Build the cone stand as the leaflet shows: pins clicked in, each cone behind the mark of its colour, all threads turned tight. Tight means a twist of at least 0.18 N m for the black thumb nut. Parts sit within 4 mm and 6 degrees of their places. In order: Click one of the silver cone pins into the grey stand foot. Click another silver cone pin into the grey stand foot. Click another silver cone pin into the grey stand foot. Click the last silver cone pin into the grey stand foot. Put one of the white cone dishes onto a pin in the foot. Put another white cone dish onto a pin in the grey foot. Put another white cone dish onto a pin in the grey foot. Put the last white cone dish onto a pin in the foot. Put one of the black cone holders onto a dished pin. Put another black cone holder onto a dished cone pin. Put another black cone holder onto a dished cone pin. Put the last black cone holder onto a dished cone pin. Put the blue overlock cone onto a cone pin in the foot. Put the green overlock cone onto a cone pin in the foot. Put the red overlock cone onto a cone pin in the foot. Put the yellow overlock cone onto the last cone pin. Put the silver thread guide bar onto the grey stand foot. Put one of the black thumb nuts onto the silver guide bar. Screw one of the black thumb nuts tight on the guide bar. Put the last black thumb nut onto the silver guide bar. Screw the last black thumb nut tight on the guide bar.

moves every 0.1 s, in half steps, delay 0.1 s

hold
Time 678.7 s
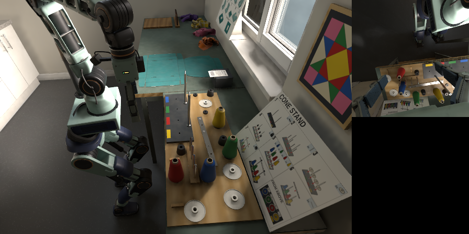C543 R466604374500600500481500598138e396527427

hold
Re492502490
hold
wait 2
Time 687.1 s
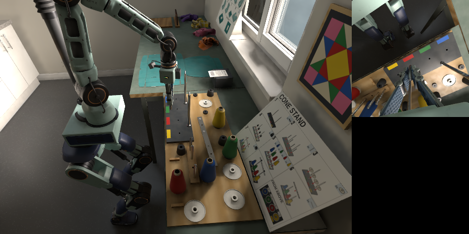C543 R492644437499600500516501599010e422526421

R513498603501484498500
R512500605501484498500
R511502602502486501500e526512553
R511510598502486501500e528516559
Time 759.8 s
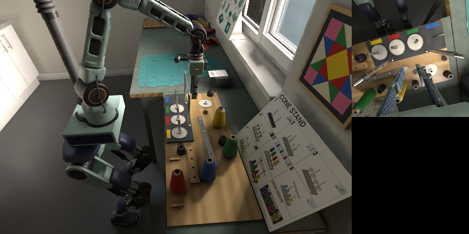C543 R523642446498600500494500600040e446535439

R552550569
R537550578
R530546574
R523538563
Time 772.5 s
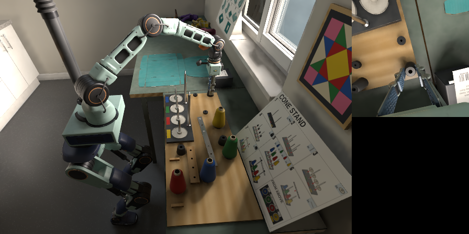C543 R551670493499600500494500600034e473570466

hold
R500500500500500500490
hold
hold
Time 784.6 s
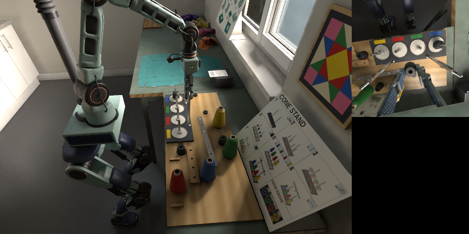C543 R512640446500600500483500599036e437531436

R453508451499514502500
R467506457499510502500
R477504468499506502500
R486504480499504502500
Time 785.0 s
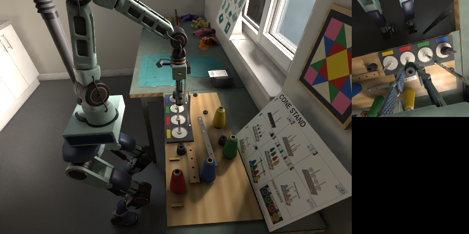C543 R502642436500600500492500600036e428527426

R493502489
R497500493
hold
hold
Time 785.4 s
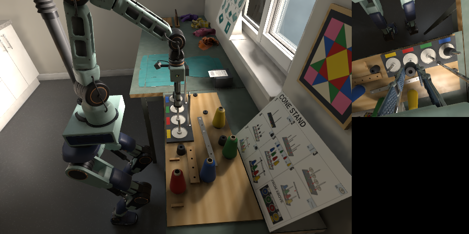C543 R501642434499600500493500600036e427527425

R500500500500502500500
hold
hold
hold
R499512502
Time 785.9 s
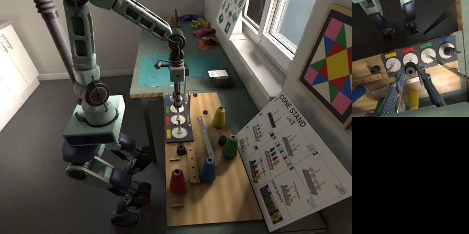C543 R501642434499600500494500600036e427527425

R499524502500502500500
R500526500
R500526500
R500536500501500498500
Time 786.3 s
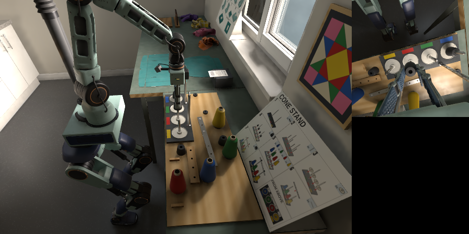C543 R501647434499600500495500600036e428527427

R499548502
R499552502e530512535
R500552500
R500542500
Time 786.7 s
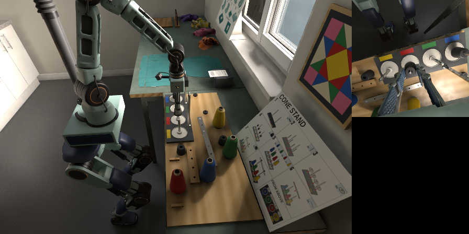C543 R500657434499600500495500600036e434529432

R500530500
R500518500
R500512500
R500506500
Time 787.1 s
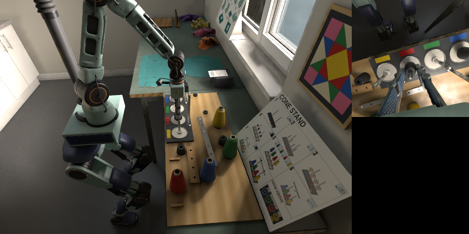C543 R501663434500600500495500600036e439531436

hold
hold
R500500500
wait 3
R500500500500500500515
hold
R500502500
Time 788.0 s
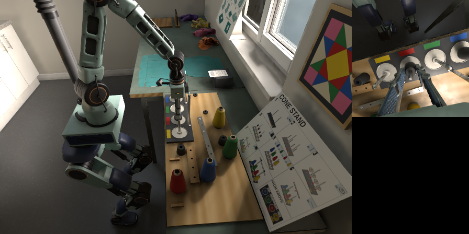C543 R501664434500600500495500600038e439531436

hold
hold
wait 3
R500478500
R498454499
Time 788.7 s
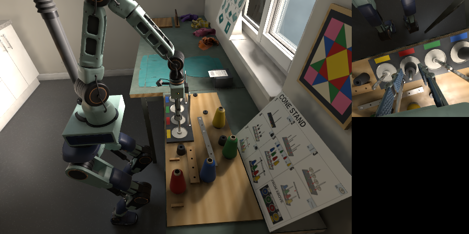C543 R501664434500600500495500600051e439531436

R496434491
R495426478500500500503
R489440449499496502500
R480464420499494502500
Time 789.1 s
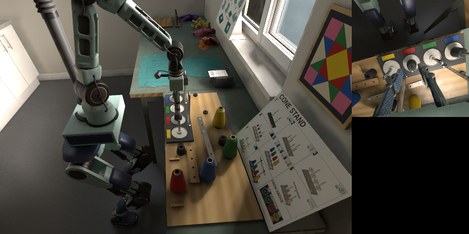C543 R500651432500600501495500600052e430528428

R476486408499494502500
R475496401500494500500
R481504404499492502500
R489510405499492502500
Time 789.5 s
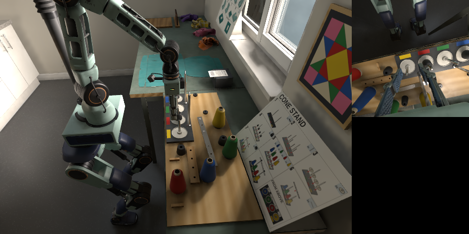C543 R495646413500600501490499600054e423526418

R509520412497494501500
R525528419497494501500
R536532440497494501500
R539530458
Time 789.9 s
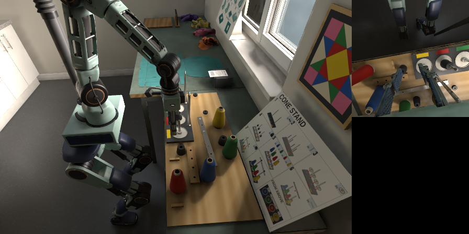C543 R496650394499600501485499599054e431527421

R534524471498498499500e559520522
R523518481498498499500
R515510490498498499500
R509506493
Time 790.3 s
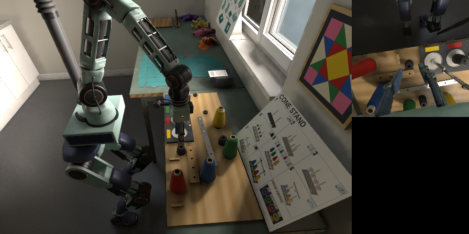C543 R502655387499600500483500598054e445532425

R505502496
hold
R500500500
hold
hold
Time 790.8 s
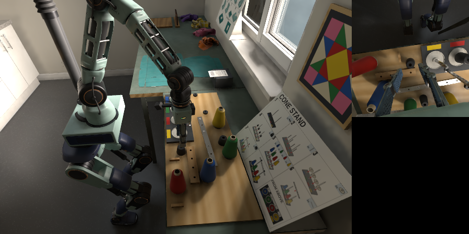C543 R504656386499600500482500598054e447533425

R500520500
R498540499
R498550499500498500500
R498548499
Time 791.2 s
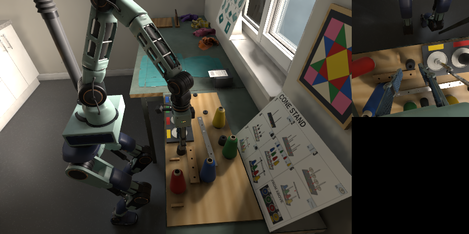C543 R504662385499600500482500598054e450534426

R500542500
R500532500
R497518501
R499510502
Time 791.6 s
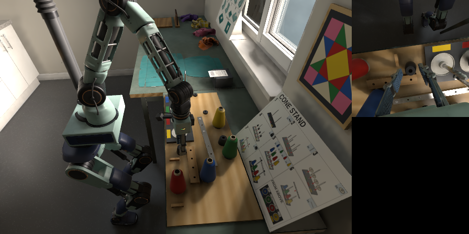C543 R503670385499600500481500598054e457537425

hold
hold
R500500500500500500473
hold
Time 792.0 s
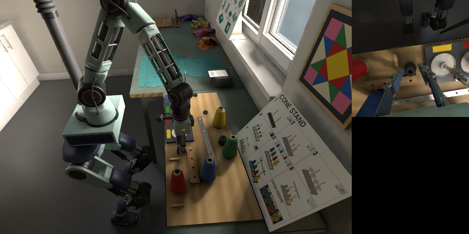C543 R503671386499600500481500598054e457538425

hold
hold
hold
hold
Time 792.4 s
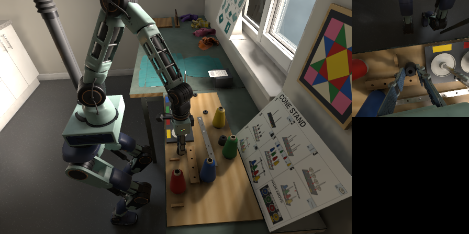C543 R503671386499600500481500598035e457538425

hold
hold
R499476502
R500448507500502500500
R499424525500504500500
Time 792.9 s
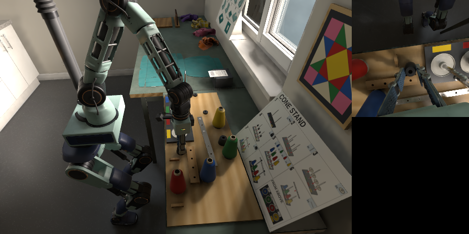C543 R503669386499600500481500598035e456537425

R499410541500508500500
R496404554502510501500
R495414558502510501500
R497438563501510503500
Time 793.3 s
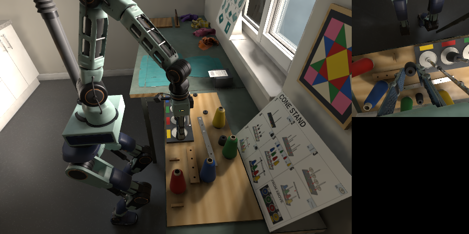C543 R503650394500600500487500599035e439530425

R496466565501508503500
R497488559500506500500
R497502545500504500500
R497506528
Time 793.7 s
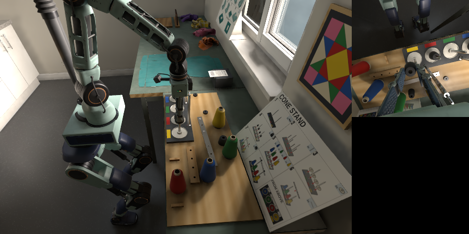C543 R502641407499600499493501600035e428527422

R498504515502502501500
R499502506
hold
hold
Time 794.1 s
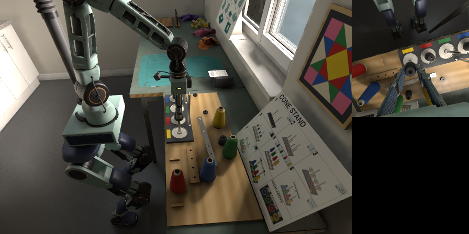C543 R502642411499600500494500600035e428527423

hold
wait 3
R500512500
R498524499
R499526497
